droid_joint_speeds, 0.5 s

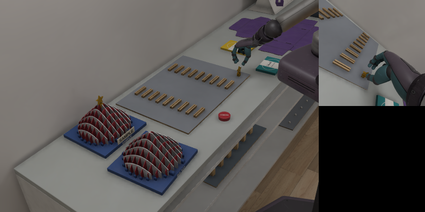R joints 58 85 50 99 26 -14 -105, 576 -57 98, 13 6 -99, 92 37 14, 20, tips 15 29 125, 24 64 125, 6 64 126, -10 41 66, -22 39 59. Torso joints 865. Base. Camera -657 1034 997, 73 -38 -57, -51 -86 -7

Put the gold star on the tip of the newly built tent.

[-0.04, 0.12, 0.00, -0.12, -0.05, -0.07, 0.02, 0.79, 0.000, 0.000, 0.000, 0.000, 0.000, 0.000, 0.000, 0.000, 0.000, 0.000, 0.000, 0.000, 0.000, 0.000, 0.000, 0.000, 0.000, 0.000, 0.000]
